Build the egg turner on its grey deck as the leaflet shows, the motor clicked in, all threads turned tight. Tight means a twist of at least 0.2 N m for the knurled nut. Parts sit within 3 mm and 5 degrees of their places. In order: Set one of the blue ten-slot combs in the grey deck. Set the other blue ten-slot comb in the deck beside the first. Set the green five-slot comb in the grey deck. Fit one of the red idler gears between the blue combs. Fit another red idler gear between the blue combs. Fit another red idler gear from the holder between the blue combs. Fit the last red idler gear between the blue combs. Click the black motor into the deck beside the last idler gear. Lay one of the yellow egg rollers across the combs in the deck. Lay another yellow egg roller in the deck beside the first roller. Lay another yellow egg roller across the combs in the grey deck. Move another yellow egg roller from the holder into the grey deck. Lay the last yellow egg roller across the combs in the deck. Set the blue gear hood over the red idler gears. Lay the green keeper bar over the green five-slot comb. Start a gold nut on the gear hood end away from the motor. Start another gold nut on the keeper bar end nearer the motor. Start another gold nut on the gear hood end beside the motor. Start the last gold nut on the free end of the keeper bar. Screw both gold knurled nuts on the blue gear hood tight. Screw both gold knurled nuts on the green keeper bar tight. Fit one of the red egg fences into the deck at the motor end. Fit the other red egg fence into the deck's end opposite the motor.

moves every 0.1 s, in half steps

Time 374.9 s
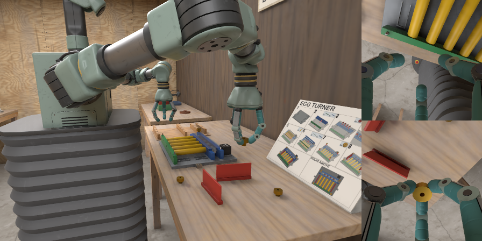C512 R545551406500600500542500409020t500483646i516509646m484510646e514483343 L480560530500600500590500457054t500535647i531482647m469482647e433508581

R416524607500384502500
R414526607500384502500
R416526607500386502500
R416526607500386500500
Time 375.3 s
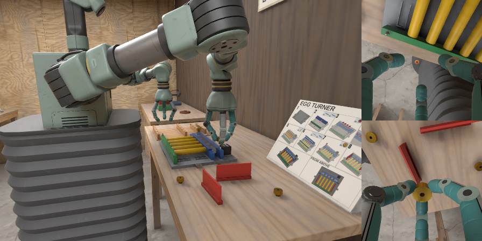C512 R532556424500600500588500453020t500483646i516509646m484510646e519482355 L480560530500600500590500457054t500535647i531482647m469482647e433508581

R416526607502386500500
R415526605502384500500
R415526605502384502500
R416524607500384502500
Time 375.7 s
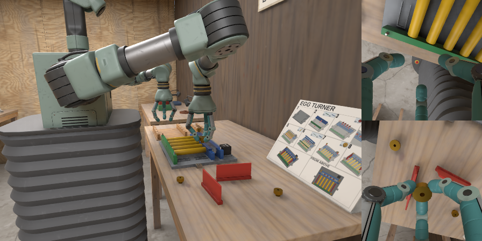C512 R519560441500600500599500516020t500483646i516509646m484510646e524482372 L480560530500600500590500457054t500535647i531482647m469482647e433508581

R416526607500386502500
R416526607500386500500
R416528607502386500500
R417532604502384500500
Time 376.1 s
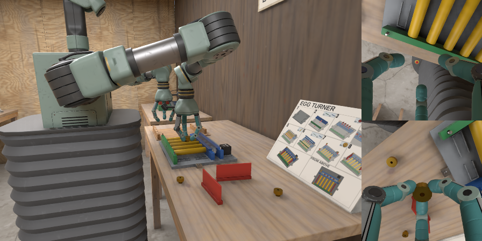C512 R506565459500600499569501572020t500483646i516509646m484510646e525482393 L480560530500600500590500457054t500535647i531482647m469482647e433508581

R420542600502386500500
R427554590500394500500
R445564567500422500500
R463566543
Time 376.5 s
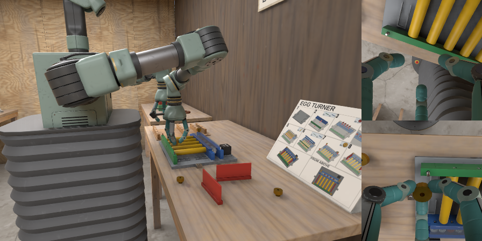C512 R495574473500600499522501598020t500483646i516509646m484510646e522486414 L480560530500600500590500457054t500535647i531482647m469482647e433508581

R481548520502482502500
R491526506
hold
hold
